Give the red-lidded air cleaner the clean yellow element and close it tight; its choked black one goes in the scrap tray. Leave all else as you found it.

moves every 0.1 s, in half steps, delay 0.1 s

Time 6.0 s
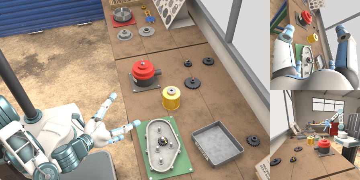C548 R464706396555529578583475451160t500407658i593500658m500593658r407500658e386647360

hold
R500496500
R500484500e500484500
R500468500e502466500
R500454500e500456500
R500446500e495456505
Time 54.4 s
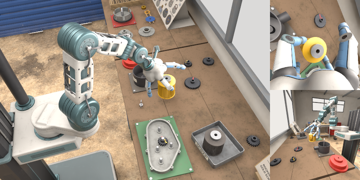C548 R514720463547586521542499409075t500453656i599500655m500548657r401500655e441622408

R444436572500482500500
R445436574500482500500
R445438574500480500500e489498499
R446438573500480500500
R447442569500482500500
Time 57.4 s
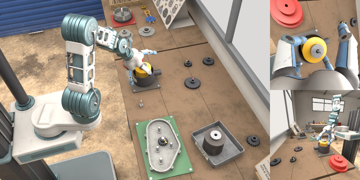C548 R490734494539586534566500425075t500453656i599500655m500548657r402500656e443625428

hold
Rt500512497i499500500m500480495r501500500
Rt500504499m500493499r501500500
Rt500499500i501500500m500501500r499500500
Rt500497500i501500500m500503500r499500500
Rt500495500m500505500
Rt500493500i512500493m500507500r488500493
Rt500494501i515500491r485500491
Rt500497501i520500487m500503500r485500491
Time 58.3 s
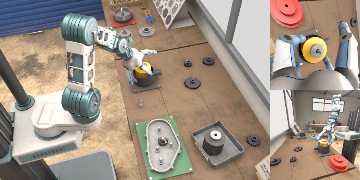C548 R490734494539586534566500425091t500445657i607500651m500555657r393500651e443625429

R500498500t500496501i514500490m500504501r486500490
R500484500i510500492m500504500r488500491
R500468500t500495500i506500495m500506500
R500462500t500496500r495500496
R500466500
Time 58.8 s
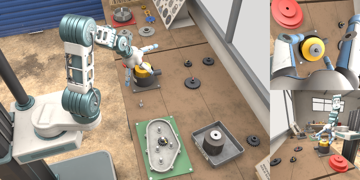C548 R490729494539586534566500425102t500440658i622500640m500560657r378500640e442624426

R500480500i501500499
R500492500t500499500r499500499
hold
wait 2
Rt500495501i496500503m500505501r504500503
Rt500485502i487500510m500515502r513500510
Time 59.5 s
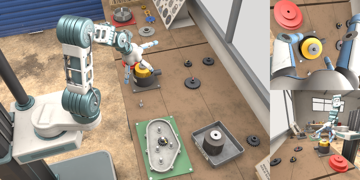C548 R490726494539586534566500425108t500436658i623500639m500563658r377500639e441623423

Rt500476501i477500516m500525502r523500516
Rt500477499i475500515m500526499r525500515
Rt500484498i481500510r519500510
hold
hold
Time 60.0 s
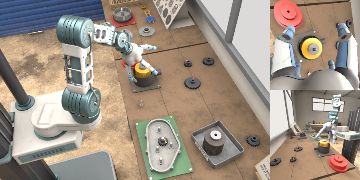C548 R490726494539586534566500425160t500407658i595500657m500592658r405500657e441623423

hold
R500480500
R500458502498498500500t500502500i498500501m500499500r502500501
R497444511494492500500t500505502i492500503m500493503r509500503
R493448522488484501500t500504500i495500500m500496500r505500500
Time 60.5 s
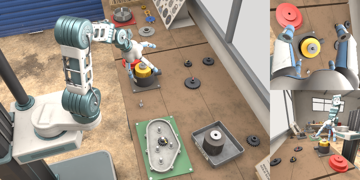C548 R490720495538586533567499426160t500408658i593500658m500592658r407500658e440622421

R488468534482474501500t500504499m500497499r504500499
R486490543478468502500t500505499i499500499m500497499r502500499
R485508545476466502500i497500499m500497499r503500499
R485514545476466502500t500505500i490500500m500491500r505500500
R484514543478464503500t500504500i496500500m500496500
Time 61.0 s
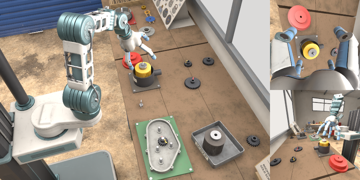C548 R486716505528593524586487450149t500416658i584500658m500584658r415500658e441624430

R484514543481464505500t500509500i492500500m500491500r510500500
R487514545481464505500t500504500i496500500m500496500r505500500
R485514545481464505500t500509500i491500500m500491500r509500500
R485514545483464506500t500503500i496500500m500496500r504500500
R484514543483464506500t500509500i487500501m500487501r514500501
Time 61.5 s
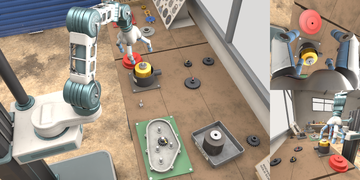C548 R481720517517597515598486484128t500427658i574500658m500574658r426500658e444629446

R486514543484462508500t500504500i493500500m500497500r504500500
R485516545485462508500t500509499i492500499m500492499r508500499
R485516545486462510500t500503500i498500500m500498500r503500500
R484516543486464510500t500509500i489500500m500487500r514500500
R486518543488464509500t500505500i496500500m500496500r505500500e514544554
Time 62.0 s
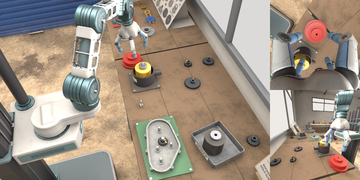C548 R477724527506600505598493517112t500434657i565500658m500566658r435500658e446635459

R487524538490466511500t500505500i497500499m500497499r504500499e515544552
R491530523494478508500i498500499m500498499r503500499
R495532512t500510499i485500498m500485498r515500498
R499522502500498500500t500502500i497500500m500497500r501500500
Ri501500500
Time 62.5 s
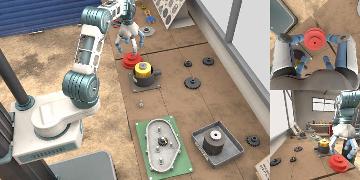C548 R474731534500600499593500536090t500445657i554500657m500554657r448500657e449643470

hold
hold
R500504500t500501500i499500500m500499500r501500500
R500512498t500504500i493500500m500493500r507500500
R500516498t500505500i495500500m500495500r505500500
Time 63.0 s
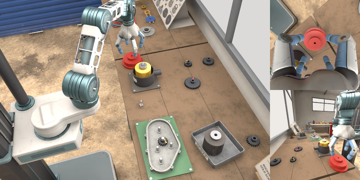C548 R475732533500600499593500537093t500444658i556500657m500555658r445500657e449644470

R500516498t500505500i495500500m500495500r505500500
R500520500t500505500i495500500m500495500r505500500
R500528500t500505500i495500500m500495500r505500500
R500534498t500502500i498500500m500498500r502500500
R500538498t500506499i491500499m500491499r509500499
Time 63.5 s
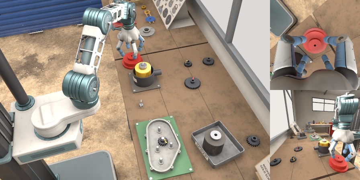C548 R475739533500600499593500536078t500451658i549500657m500548658r452500657e450646472

R500534500t500502500i497500500m500496500r503500500
R500526500t500508499i488500498m500488498r512500498
R500514500t500502500i497500500m500496500r503500500
Ri501500500m500502500r499500500
Ri505500501r495500501
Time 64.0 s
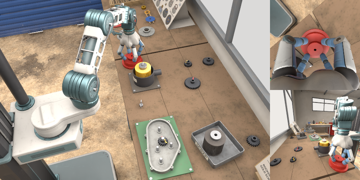C548 R475745533500600499593500536064t500457657i541500657m500540657r459500657e450648473

Rt500505501i496500501m500496501r505500501
Rt500511501i489500501m500490501r511500501
Rt500505500i496500500m500496500r504500500
Rt500506498i492500498m500492498r508500498
Rt500504500i496500500m500496500r503500500
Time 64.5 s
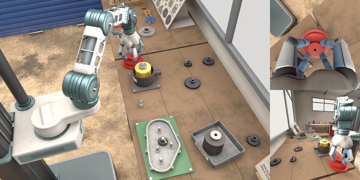C548 R475744533500600499593500536051t500465657i535500657m500535657r465500657e450648473

Rt500507499i491500498m500490498r509500498
Rt500511496i483500494m500483494r517500494
Rt500515494i477500490m500477490r523500490
Rt500513495i480500492m500479491r520500492
hold
Rt500513495i479500491m500479491r521500491
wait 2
R500478500
R500454498m500478491
R501426498
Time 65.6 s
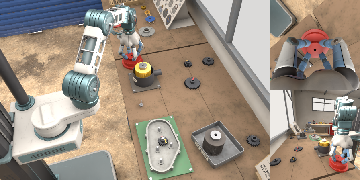C548 R475742533500600499593500536047t500467657i533500657m500533657r467500657e450646472

R502410491
R511404477
R518408456
R527422435
R532436424
